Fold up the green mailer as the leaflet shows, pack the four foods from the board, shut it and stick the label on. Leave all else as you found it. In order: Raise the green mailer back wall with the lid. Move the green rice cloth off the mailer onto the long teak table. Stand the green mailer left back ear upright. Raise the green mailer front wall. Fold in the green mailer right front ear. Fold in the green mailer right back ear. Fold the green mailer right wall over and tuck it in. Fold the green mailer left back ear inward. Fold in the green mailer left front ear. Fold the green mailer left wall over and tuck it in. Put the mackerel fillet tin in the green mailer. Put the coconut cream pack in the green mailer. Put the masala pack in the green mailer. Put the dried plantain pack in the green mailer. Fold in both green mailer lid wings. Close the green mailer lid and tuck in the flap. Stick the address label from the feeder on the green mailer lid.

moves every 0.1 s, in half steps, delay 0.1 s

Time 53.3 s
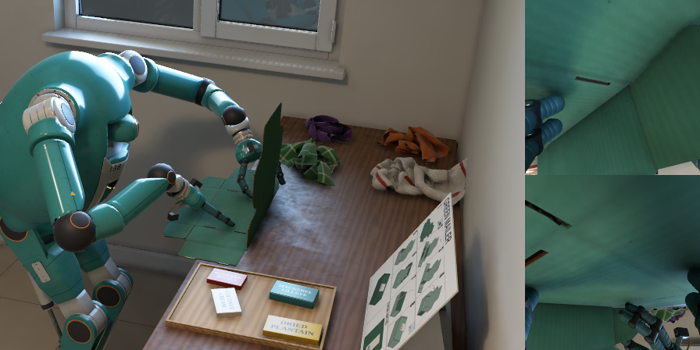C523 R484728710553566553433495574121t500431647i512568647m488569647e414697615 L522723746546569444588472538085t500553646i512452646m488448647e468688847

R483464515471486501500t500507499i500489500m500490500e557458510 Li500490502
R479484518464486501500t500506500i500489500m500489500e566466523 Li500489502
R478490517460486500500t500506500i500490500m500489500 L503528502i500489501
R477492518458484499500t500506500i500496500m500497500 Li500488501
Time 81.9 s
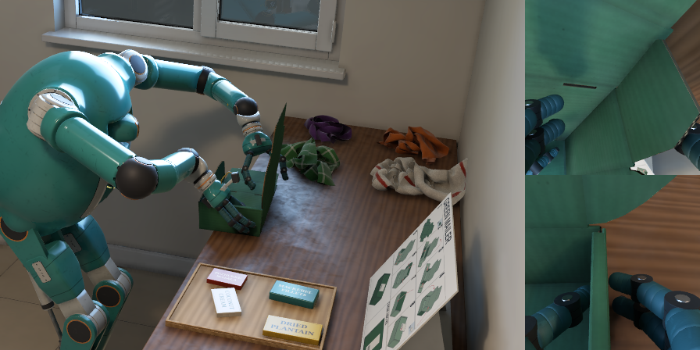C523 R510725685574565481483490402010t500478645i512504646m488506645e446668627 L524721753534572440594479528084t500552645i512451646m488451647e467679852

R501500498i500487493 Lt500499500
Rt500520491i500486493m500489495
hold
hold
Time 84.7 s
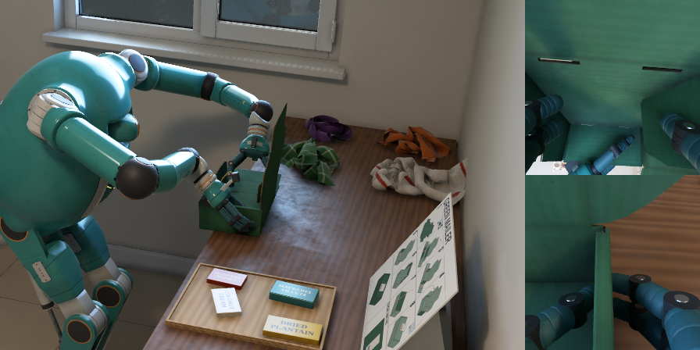C523 R510725685573565479482490402004t500482644i512503645m488502644e446668627 L509721747489570430599500484082t500550645i512450646m488451647e472682846

L502502575
L502502575
L498500574t500499500
L490496572
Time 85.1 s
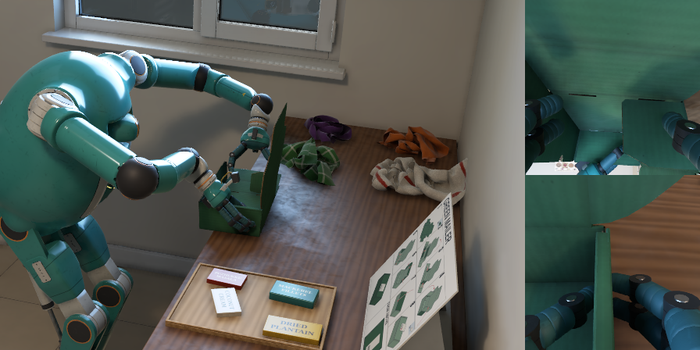C523 R510725685573565479482490402004t500482644i512503645m488502644e446668627 L509721764489570430599500484084t500552645i512450646m488451647e464678856

L485494571
L480496568
L454498546
L432500514
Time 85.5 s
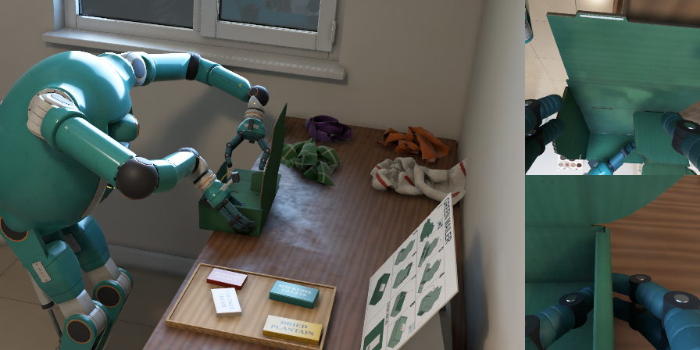C523 R510725685573565479482490402004t500482644i512503645m488502644e446668627 L505720779489570430599500484083t500551645i512450646m488451647e455671864

L450502466
L487504430
L532504435
L560504455
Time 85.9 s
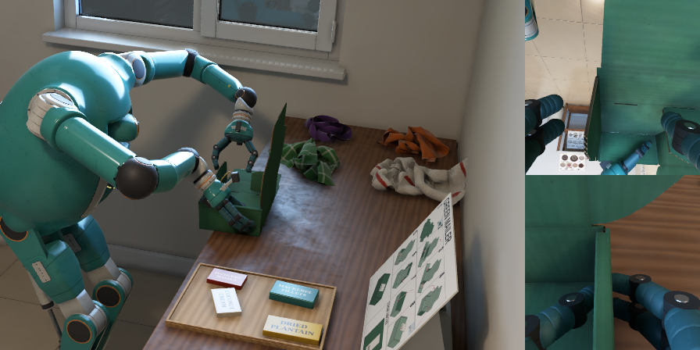C523 R510724685574565479482490402004t500482644i512503645m488502644e446668627 L497720770489570430599500484083t500551645i512450646m488451647e452669866

L557504458
L542502446
L520500432
L503500421
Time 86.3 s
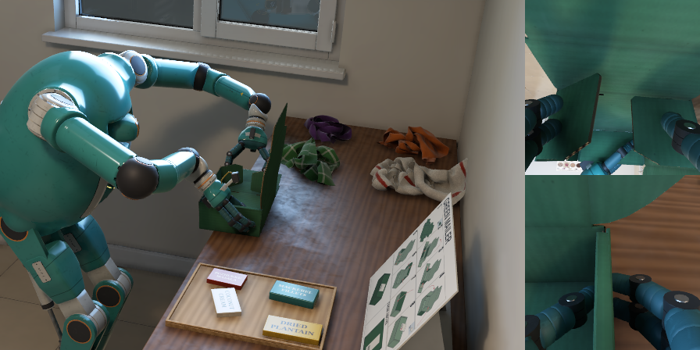C523 R510725685573565479482490402004t500482644i512503645m488502644e446668627 L508721760488570430599500483084t500551645i512450646m488448646e463678856

L488500411m500502500
L478500412t500501500m500502500
L473500442
L476500478
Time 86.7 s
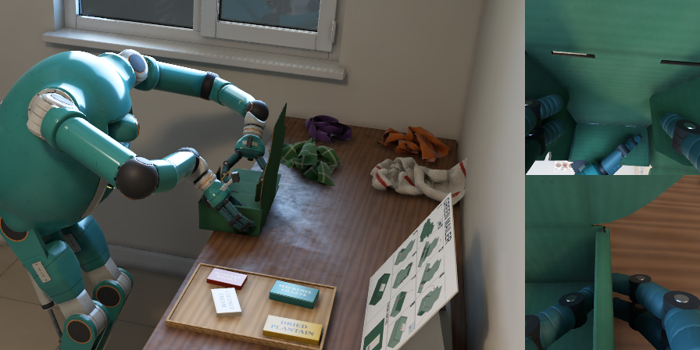C523 R510725685573565480482490402004t500482644i512503645m488502644e446668627 L505721742489570430599500484082t500551645i512450646m488452646e471682846

L486502496m500499500
R498520496 L496502507m500498500
L510500540i500498500m500497500
L526496578m500496500
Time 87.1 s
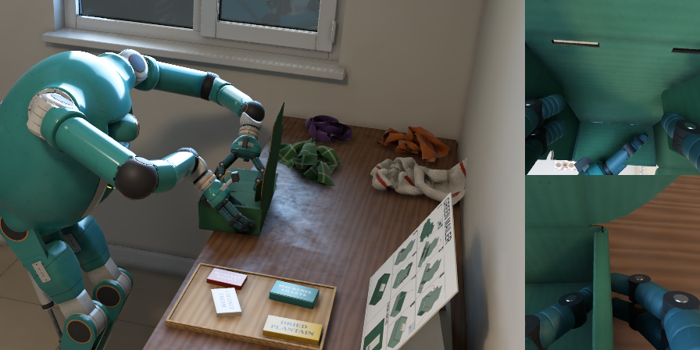C523 R510724686574564481483490402004t500481644i512503645m488502644e446668627 L503721742489570430599500484081t500551645i512452647m488453647e471682846

L533494597m500496500
L530496590
L519498555m500499500
L508500517m500501500
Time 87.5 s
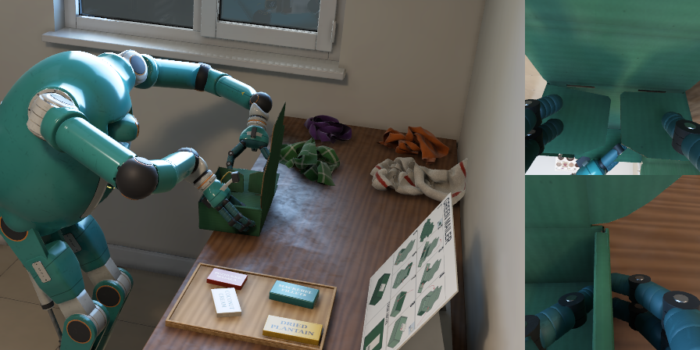C523 R510724685574565480482490402004t500481644i512503645m488502644e446668627 L509719761489570430599500484085t500551645i512450647m488449647e465678855

Lm500501500
hold
hold
hold
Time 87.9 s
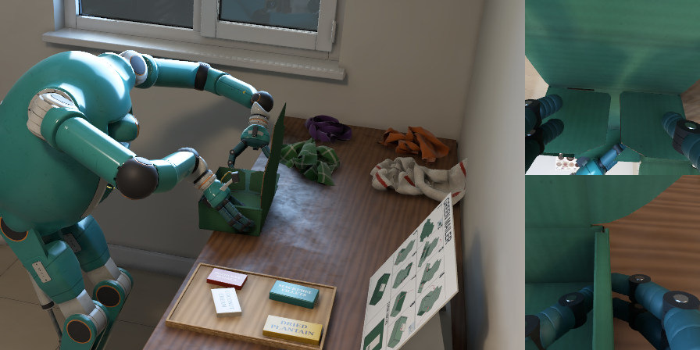C523 R510725685574565480482490402004t500481644i512503645m488502644e446668627 L509719762489570430599500484084t500551645i512450647m488450647e464677856

hold
L475500529494500484500
L450500556485500467500
L445500560484500466500e407444571
L453500551488502471500
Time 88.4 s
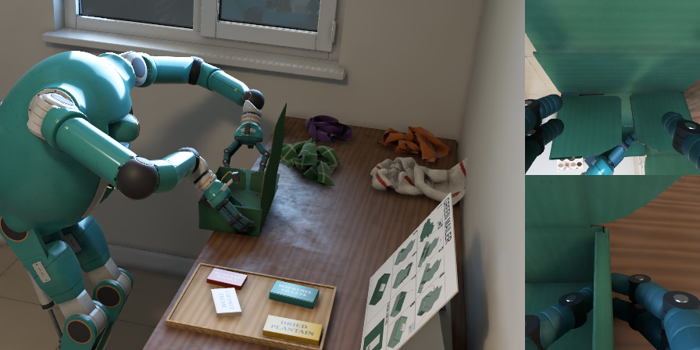C523 R510725685573565480482490402004t500481644i512503645m488502644e446668627 L504719768497568426598487484084t500551645i512450647m488450647e454673864

L461500546488502474500
L464500541487500475500
L466502538489500476500
L466504538491502477500
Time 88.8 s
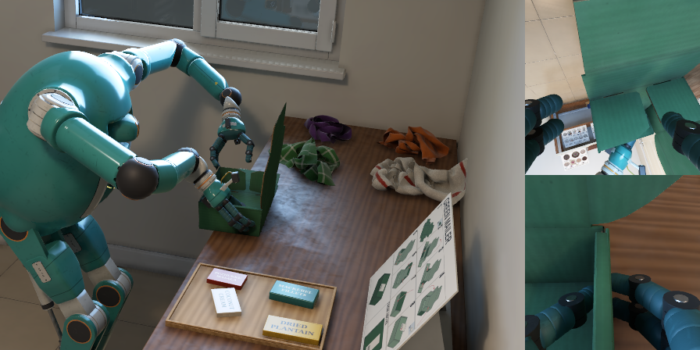C523 R510725685573565480482490402004t500481644i512503645m488502644e446668627 L495719778510559420592465485084t500551645i512450647m488450647e438662874

L464514541488502471500
L463524547485502464500
L467538545484500461500
L472550537483500463500
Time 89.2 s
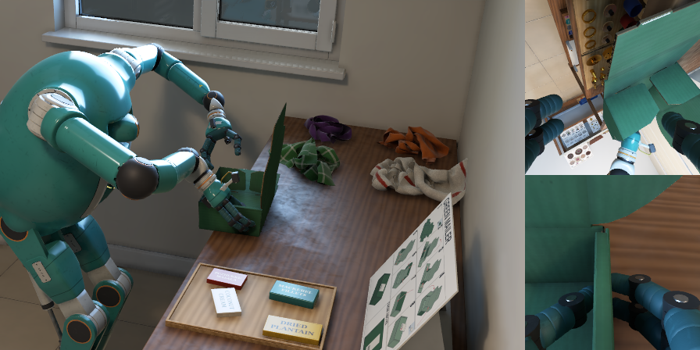C523 R510725685573565480482490402004t500481644i512503645m488502644e446668627 L487721786520548414582444488084t500551645i512450647m488450647e416672878

L475556532483502463500
L477558528484502461500
L482562524484502461500
L491568518485502464500
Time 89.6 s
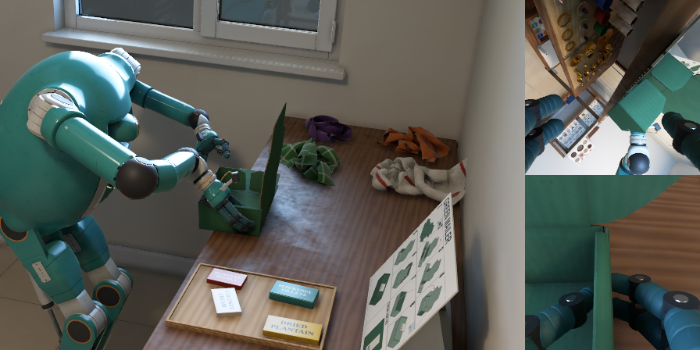C523 R510725685573565480482490402004t500481644i512503645m488502644e446668627 L481732794531528409562421497084t500551645i512450647m488450647e394698869

L504580509485502464500
L516588501487500465500
L515560495492500479500
L505522496
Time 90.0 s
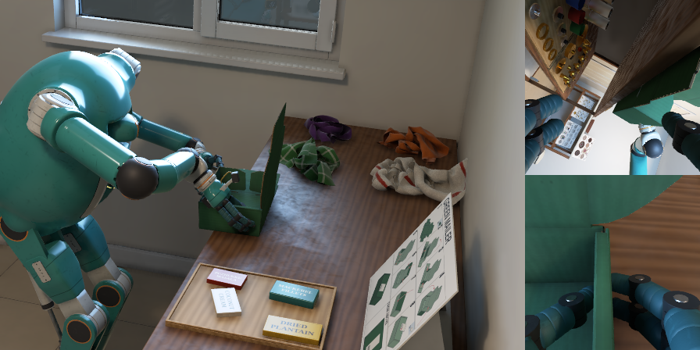C523 R510725685573565480482490402004t500481644i512503645m488502644e446668627 L481748797535507407538408508084t500551645i512450647m488450647e391718852

hold
hold
hold
L502502501
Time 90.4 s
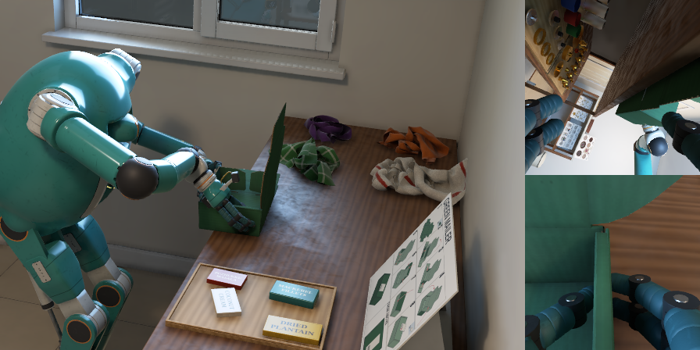C523 R510725685573565480482490402004t500481644i512503645m488502644e446668627 L482751796535505406535407508084t500551645i512450647m488450647e392720850

L513500494
L537500479
L554496468
L555492466
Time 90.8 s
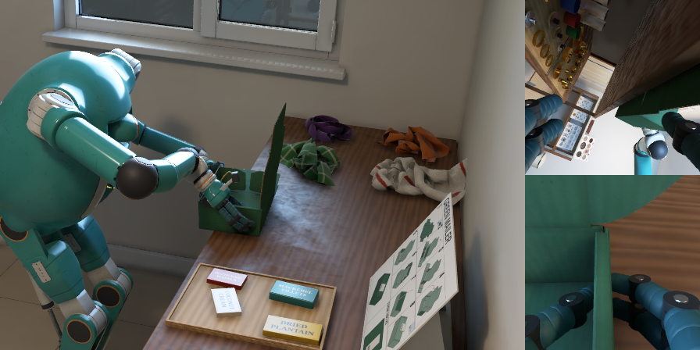C523 R510725685573565480482490402004t500481644i512503645m488502644e446668627 L485751794535505407535407508084t500551645i512450647m488450647e395721850

L543480473500502500500
L522456488501502498500
L508440498507500493500
L504440500516502482500
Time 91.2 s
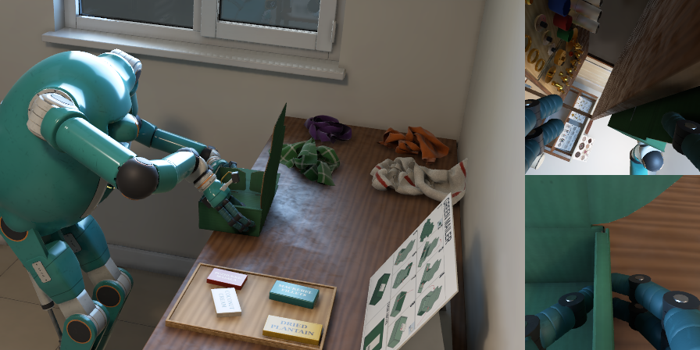C523 R510725685573565480482490402004t500481644i512503645m488502644e446668627 L494745789534505406535407507084t500551645i512450647m488450647e403722850

L507444500522506476500
L509448496523506475500
L512454493523504475500
L512456489524506473500
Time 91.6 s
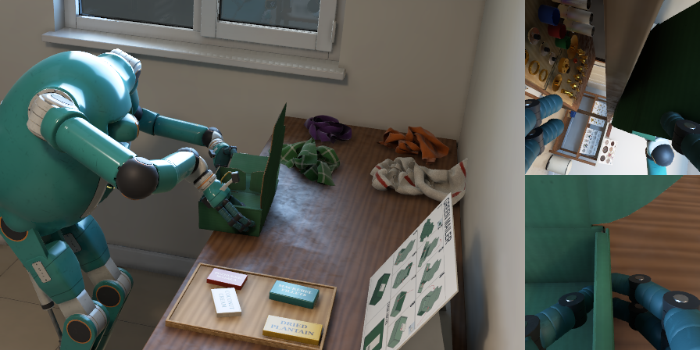C523 R510725685573565480482490402004t500481644i512503645m488502644e446668627 L496733789533514407519402492083t500550645i512450647m488450647e404715857

L512456484524506473500
L514458483524504473500
L516462479525504476500
L516462475525506476500
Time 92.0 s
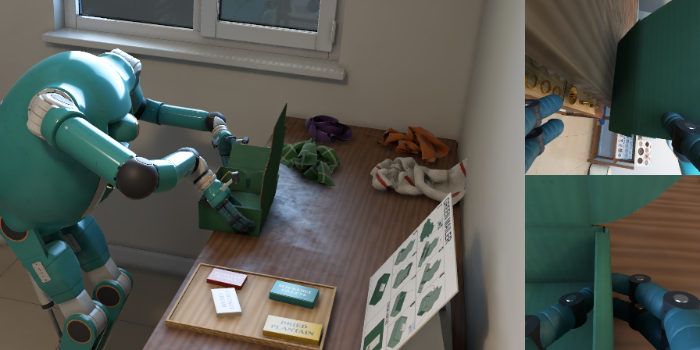C523 R509725685573565479482490402004t500481644i512503645m488502644e446668627 L498724786533525409498404473083t500550645i512450647m488450647e408710862

L516462472523506475500
L518462469524506473500
L518464464524506473500
L518466461523504475500t500502500
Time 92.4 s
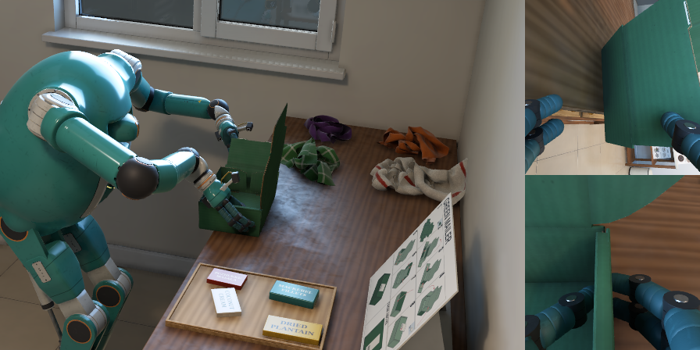C523 R509725685573565479482490402004t500481644i512503645m488502644e446668627 L502715780535535413478413456083t500550645i512450647m488450647e416702867

L519468455525504476500
L519472448525506476500e567468500
L516476441522506476500e567486488
L514482438521506478500e566498478
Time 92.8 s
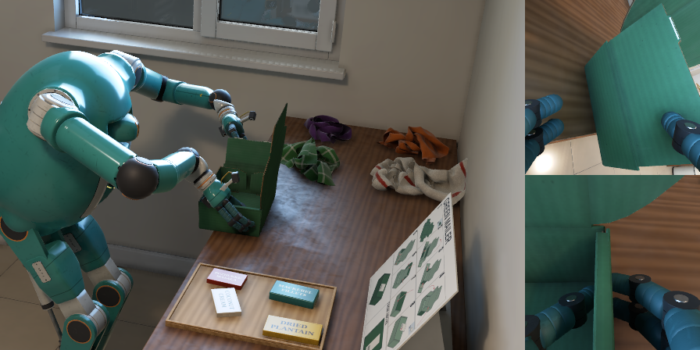C523 R509725685573565479482489402004t500481644i512503645m488502644e446668627 L506709770539543419460429443084t500551645i512450647m488450647e429694868

L511490438520504480500
L511502438516504482500
L510516443515504484500
L511528450515502484500
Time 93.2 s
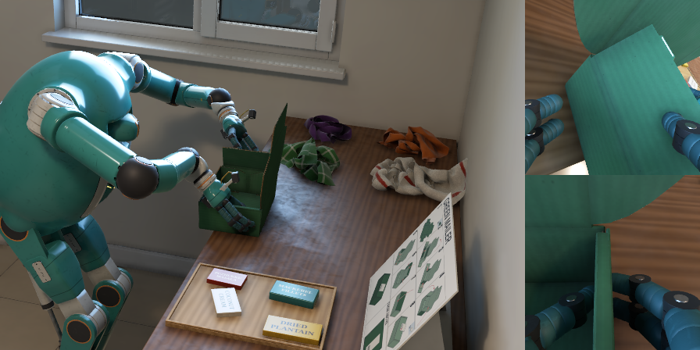C523 R509725685573565479481489402004t500482644i512503645m488502644e446668627 L508706757544548424447445435084t500551645i512450647m488450647e443696862

L512540455514502485500
L514548459512502489500
L512542470510502492500t500499501
L507524485505500496500
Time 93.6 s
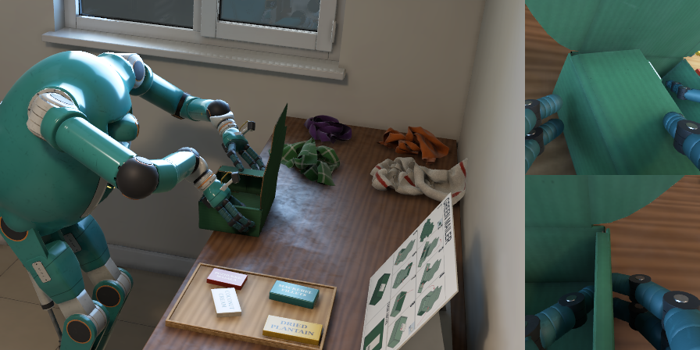C523 R509725685573565479481489402004t500482644i512503645m488502644e446668628 L511714747548550428440458432086t500553645i512450647m488450647e449704852

hold
Lt500498500
hold
L504500500t500492500i500508500m500507500
L510500504501500503500t500488500i500512500m500512500
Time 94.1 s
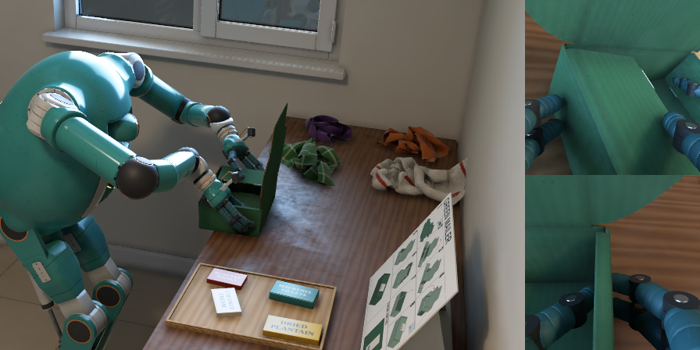C523 R509725685573565479481489402004t500482644i512503645m488502644e446668628 L511717745548550429439460431085t500552646i512450647m488450647e449706850

L514498504500502504500t500488500i500512500m500512500
L514498504498502503500t500501500i500499500m500512500
L514498504498502503500t500500499i500502500m500502500
L514498504498504503500t500499500
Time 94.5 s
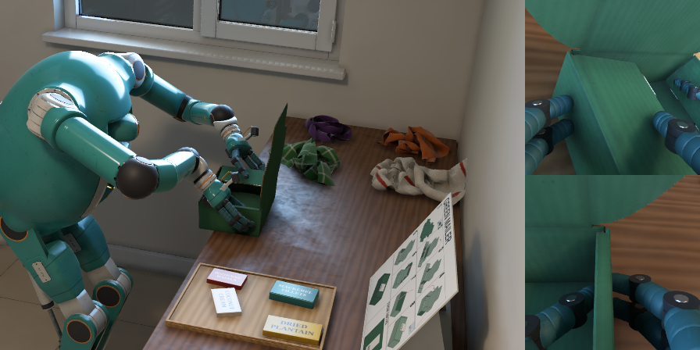C523 R509725685573565479481489402004t500482644i512503645m488502644e446668628 L513716746547551428440459432068t500545646i512459647m488460647e451704851

L512498503498504503500t500494500i500506500m500502500
L512498503498502503500t500493500i500506500m500504500
L514498504500502504500t500492499i500506499m500505499
L514498504500502504500i500505499m500504499
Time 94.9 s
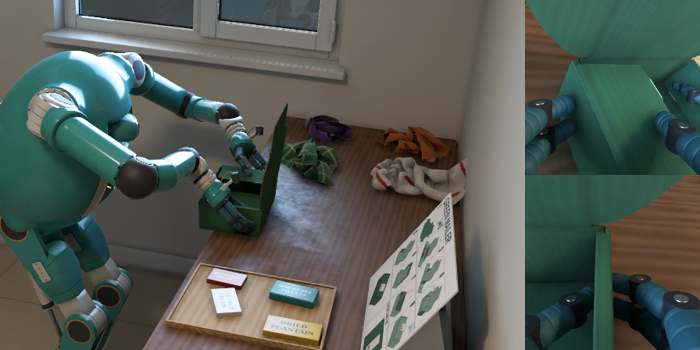C523 R509725685573565479481489402004t500482644i512503645m488502644e446668628 L516715747543551426439456434065t500544646i512462647m488462647e452702852

L514500504498502503500t500494500i500505500m500505500
L514498504498502503500t500494500i500505500m500504500
L511498505498502503500t500494500i500505500m500504500
L508498505498504503500t500494500i500505500m500504500
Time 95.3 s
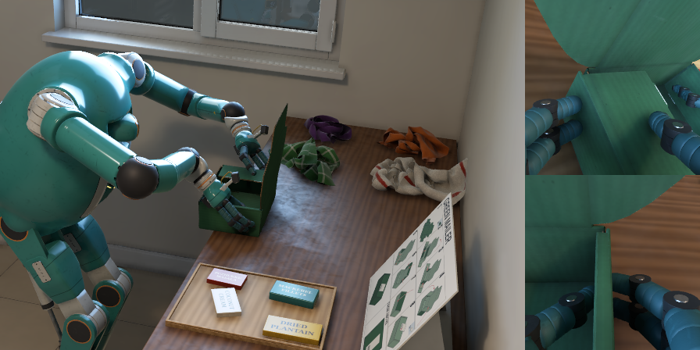C523 R509725685573565479481489402004t500482644i512503645m488502644e446668628 L518715748541551424440453436055t500539645i512467646m488467646e454699852

L506498506500504504500t500494500m500504500
L504498505500502504500i500505500m500504500
L503498507498502503500t500494499i500505499m500504499
L500498507498502503500t500494499i500505499m500504499
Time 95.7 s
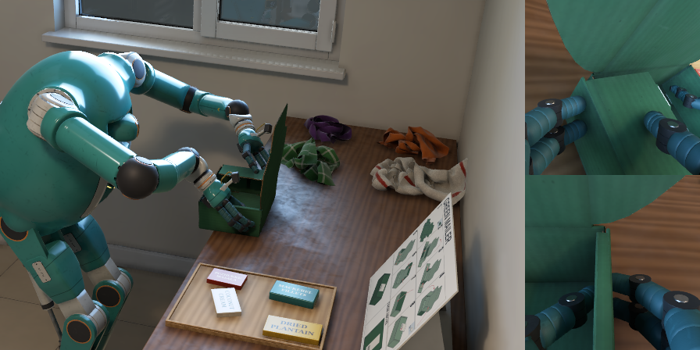C523 R509725685573565479481489402004t500482644i512503645m488502644e446668628 L519714749537552423440450438048t500536646i512470646m488471646e455697853

L500498504i500505499
L501500503t500495500i500505500m500503500
L502502501500502500500m500503500
Lt500496499
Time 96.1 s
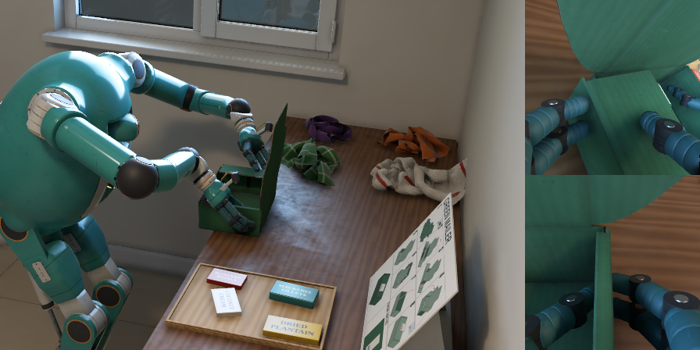C523 R509725685573565479481489402004t500482644i512503645m488502644e446668628 L519713750536551422440449439041t500532645i512473646m488474646e454696854

L501502498t500495499i500505499m500503500
L501502498502500501500i500505499m500503500
L500508493509494501500
L501514487520484498500t500496500i500505500m500503500
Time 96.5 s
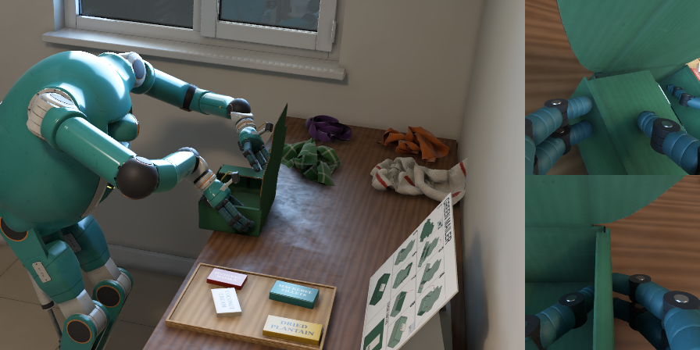C523 R509725685573565479481489402004t500482644i512503645m488502644e446668628 L519713750535552422440448439037t500530645i512475646m488476646e455696854

L502516482525480497500
L504518483525478497500t500495499i500502500m500502500
L505520484526478500500t500495499i500502500m500502500
L505522484526478500500
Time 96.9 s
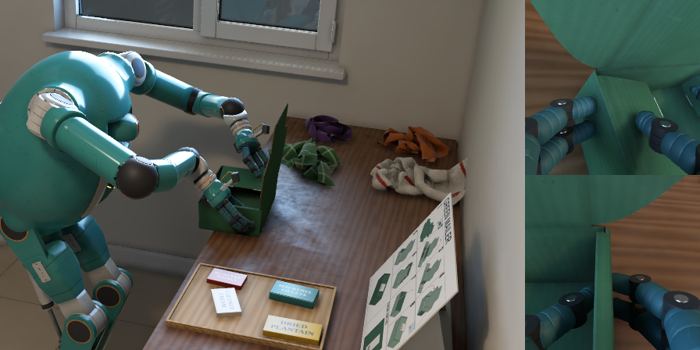C523 R509725685573565479481489402004t500482644i512503645m488502644e446668628 L519716748546562437448461424032t500528645i512479646m488479646e460698849

L502526485528478501500
L502528485527478503500m500503500
L501528487527480503500i500504499m500504499
L501528487527480503500t500496500m500505499
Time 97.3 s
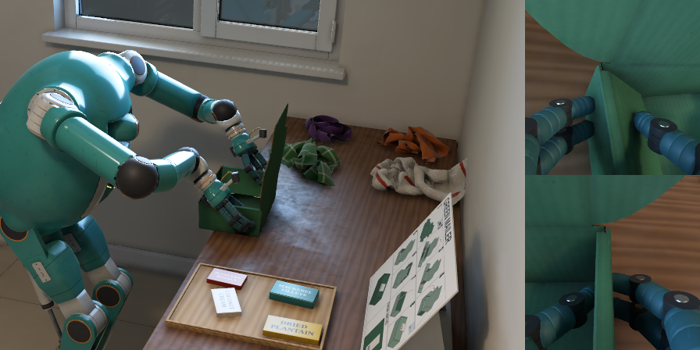C523 R509725685573565479481489402004t500482644i512503645m488502644e446668628 L520719746556572459463477410032t500527644i512478646m488478646e467700838

L501528487527480503500i500506498m500506498
L501528487528480501500t500495499i500507498m500507498e536494440
L499528487526480500500m500508498e539480442
L499526487525482502500i500508498e538476444
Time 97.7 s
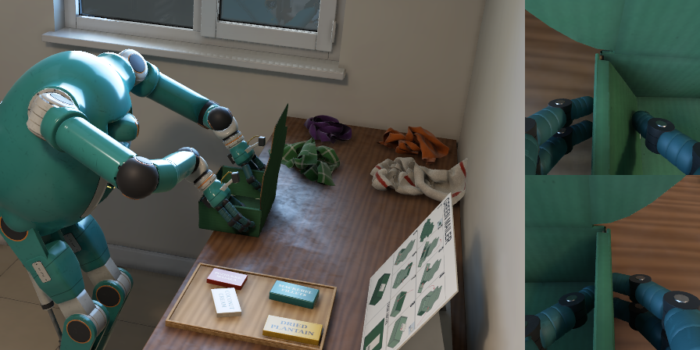C523 R509725685573565479481489402004t500482644i512503645m488502644e446668628 L521724746560578484478496402029t500524644i512478646m488478646e475700825

L500520488518488502500t500499500i500506499m500506499e526484460
Lt500501500i500505499m500505499
Li500504499m500504499
Lt500502500
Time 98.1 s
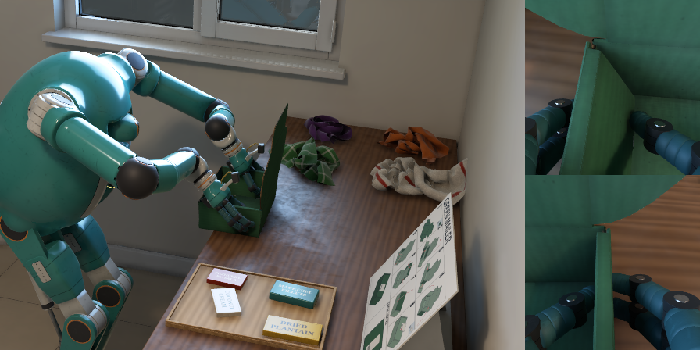C523 R509725685573565479481489402004t500482644i512503645m488502644e446668627 L521726745562579500488509401028t500523644i512478646m488478646e480696818

Lt500501501i500506499m500506499
Lt500497500i500509498m500509498
L501506498t500489497i500514496m500515496
L501506503t500488497i500515496e502488511
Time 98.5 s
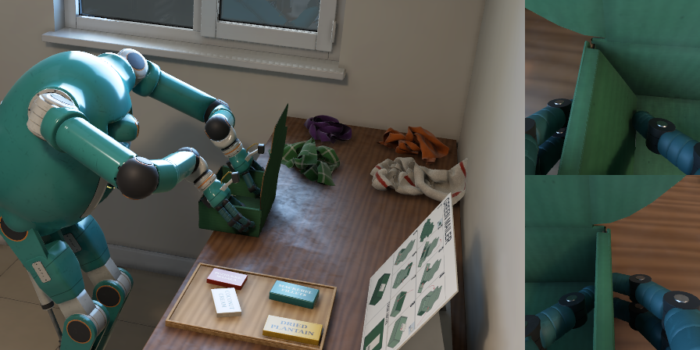C523 R509725685573565479481489402004t500482644i512503645m488502644e446668627 L521726745561579500488509401030t500525644i512477646m488477646e480696817

L500506504t500487496i500516495m500516495e506480513
L500504507t500486495m500515495e505482515
L500504504496504502500t500485495i500515495m500515495
L500504504493506503500t500483494
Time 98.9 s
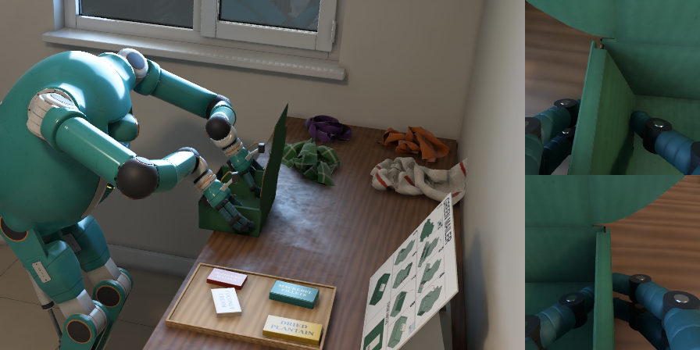C523 R509725685573565479481489402004t500482644i512503645m488502644e446668628 L521726747561579499488509401023t500523644i512483645m488483645e481693820

L500504504492506502500t500482494i500514495m500514495
L500504504492506502500t500480493i500514495m500514495
L500504504492506505500
L500502504492506505500t500480492i500515495m500514495
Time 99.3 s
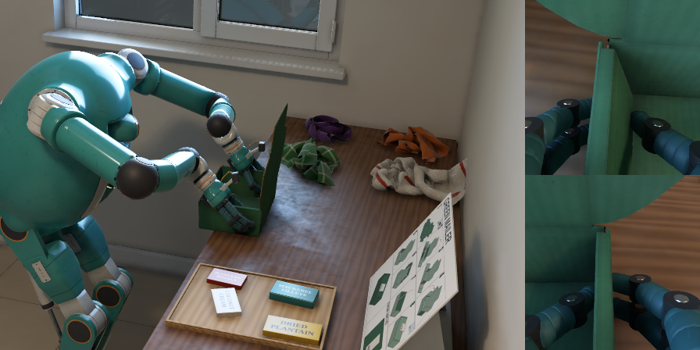C523 R509725685573565479482489402004t500482644i512503645m488502644e446668627 L521726748561579492484503401018t500521644i512485644m488486644e480692825

L501502503492506502500t500480492i500515495m500515495
L499502502490508501500i500514495m500514495
L498500499490508501500t500485493i500514495m500514495
L498500499492506502500i500514495m500514495
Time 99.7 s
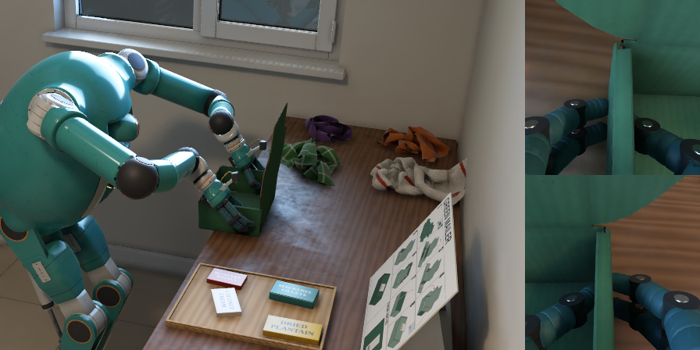C523 R509725685573565479482489402004t500482644i512503645m488502644e446668627 L521727749559580485479497402004t500512642i512491643m488491643e477692830

Lt500486494
L499500497497504501500t500485493
hold
hold
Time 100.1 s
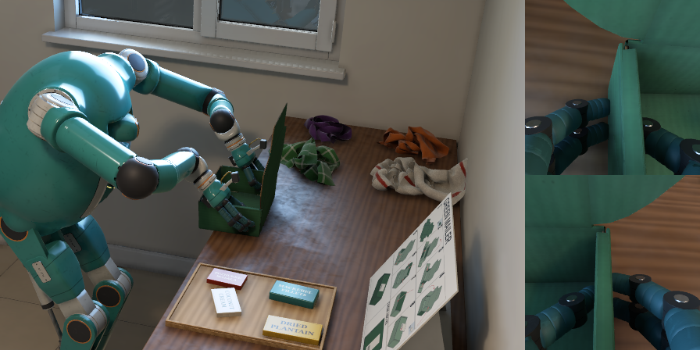C523 R509725685573565479482490402004t500482644i512503645m488502644e446668627 L521726749558579481477494403004t500513643i512492644m488492644e476691833

L498504496501496491500
L498504496505492482500
L498504496505492477500
L497506493505492477500t500483492i500514494m500514495e502512482
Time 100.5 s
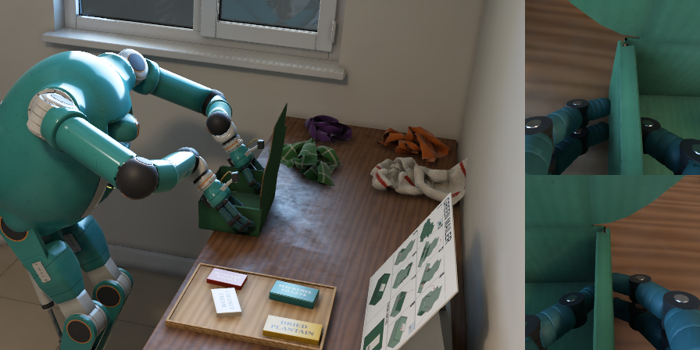C523 R509725685573565479482490402004t500482644i512503645m488502644e446668627 L521726749564575484479497402004t500513643i512492644m488492644e476693831

L495508492504492479500e525468483
L495512490504492479500t500481491m500513495e548422476
L498516492505490477500e555408462
L500518496505490477500e536448462
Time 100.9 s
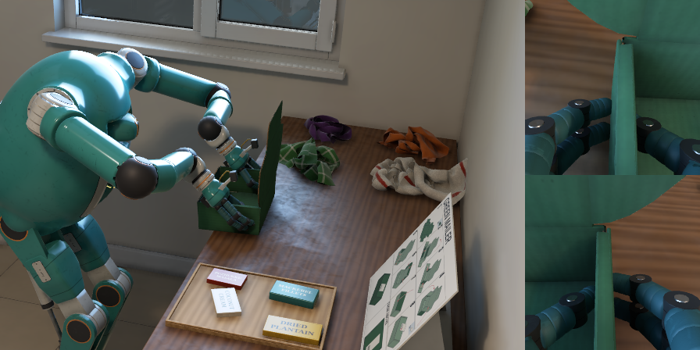C523 R509724685575563479482489402004t500482644i512503645m488502644e446668627 L521725749572569488483501402004t500514644i512493645m488493644e481683830

Lt500479490i500514494m500514494e515500469
hold
hold
Lt500484492i500511495m500510495
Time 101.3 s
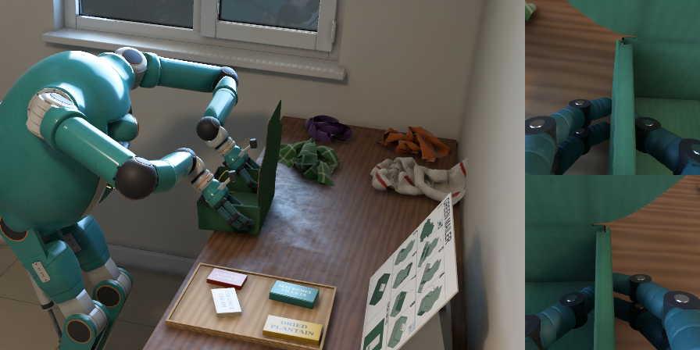C523 R509724685576562479482490402004t500482644i512503645m488502644e446669627 L521725749573568489483501401004t500514644i512493645m488493645e485672829

Lt500494498i500504499m500504499
Lt500501500i500499500m500499500
Lt500502500i500498500m500498500
Lt500503499i500497499m500497499
